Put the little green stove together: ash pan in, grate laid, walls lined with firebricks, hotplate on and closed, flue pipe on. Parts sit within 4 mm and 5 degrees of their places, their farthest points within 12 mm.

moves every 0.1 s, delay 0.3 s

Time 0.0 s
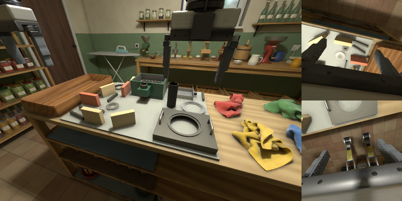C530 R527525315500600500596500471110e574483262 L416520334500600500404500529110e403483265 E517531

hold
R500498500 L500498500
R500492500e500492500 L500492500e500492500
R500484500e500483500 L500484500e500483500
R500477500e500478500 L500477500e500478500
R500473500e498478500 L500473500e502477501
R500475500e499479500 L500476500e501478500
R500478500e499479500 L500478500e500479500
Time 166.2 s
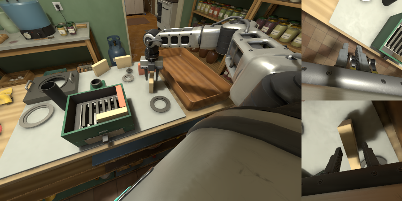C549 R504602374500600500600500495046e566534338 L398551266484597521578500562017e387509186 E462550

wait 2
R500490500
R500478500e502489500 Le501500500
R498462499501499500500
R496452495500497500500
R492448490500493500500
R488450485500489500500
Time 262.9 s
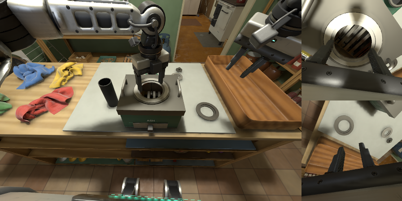C549 R567551319501597526427484566034e623515264 L502574330500600500588500548081e433514307 E503550

R509500511490512502500 L455477497506497500500
R509512510491512502500 L454479496506497500500
R508524509493511501500 L454480496506497500500
R507539507494508501500 L454480496506496499500
R505549506495506501500 L454481497506496499500
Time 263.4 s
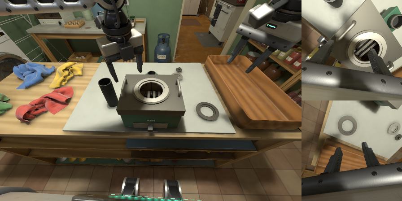C549 R570548323501599513438491578046e620513268 L481560329501599510585494553081e413507298 E503550

R503554504497504500500 L456485497506497500500
R502554503498503500500e502516501 L460489497505497500500
R502554501e501514501 L471497498503498500500
R502554501499501500500 L483503499502499500500
R501553501 L493505500
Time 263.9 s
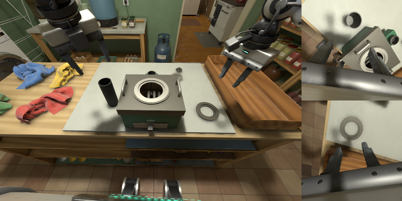C549 R573569327500600502449499586046e620521271 L456550327501598522581486557081e392509282 E503550

R500549501 L498502500
R500538500
R500526500
R500513500
L500500500
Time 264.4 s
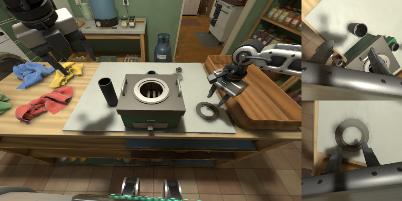C549 R574598328500600499451501587046e619529273 L447550326501597525580484558081e386512275 E503550

R500500500
hold
R500501500500501500500
R500506500
R500512500
R500516500
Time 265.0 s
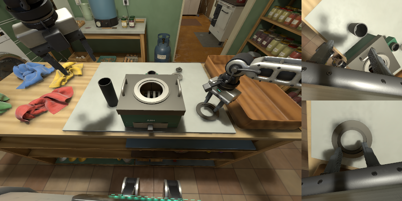C549 R574605328500600500451500587046e619532274 L447550326501597525580484558081e387512275 E503550

R500516501
R500515501
R500514500
R500508500
R501503500500501500518
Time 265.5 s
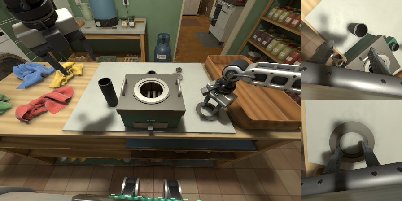C549 R574611328500600500452500588046e618535275 L447550326501597525580484558081e387512275 E503550

R501500500501502500500
R500500500500502500500
R500500500500502500500
hold
R500498500
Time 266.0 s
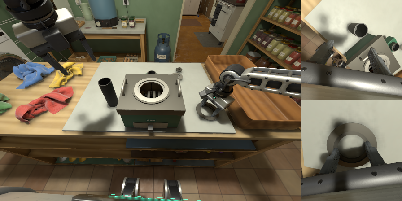C549 R574615328500600500453500588059e617536275 L447550326501597525580484558081e387512275 E503550

R500495500
R500490501
R500487500
R499491500
hold
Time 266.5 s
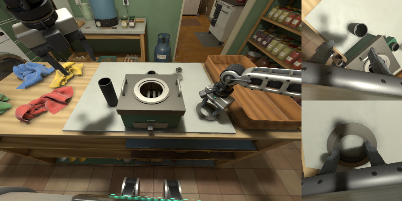C549 R574615328500600500454500589059e618536275 L447550326501597525580484558081e386512275 E503550

hold
hold
R500489500
R500478500
R498464500e503483498
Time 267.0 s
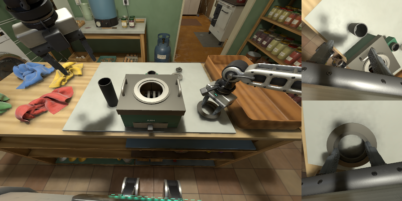C549 R574611328500600500454500589059e618535274 L447550326501597525580484558081e386512275 E503550

R497456500500499500500
R494450500
R491449500500498500500
R485449500500497500500
R480451501500495500500
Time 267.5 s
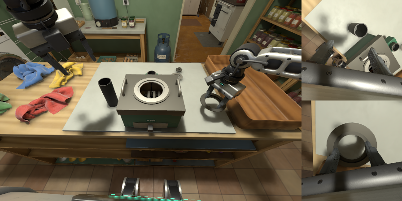C549 R573595328500600500454500589059e619529273 L447550326501597525580484558081e387512275 E503550

R472456501500494500500
R465463501499492500500
R457474501499490500500e475483523
R451485502500489500500
R448493502500489500500
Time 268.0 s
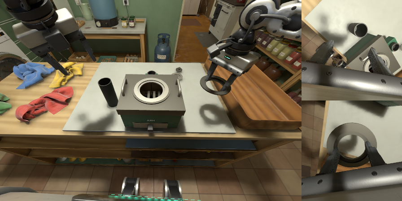C549 R562570328500600500447500585059e615520277 L447550326501597525580484558081e386512275 E503550

R448497502500489500500
R448498502500488500500
R448498501500488501500
R448500501500488501500
R449503501501489500500
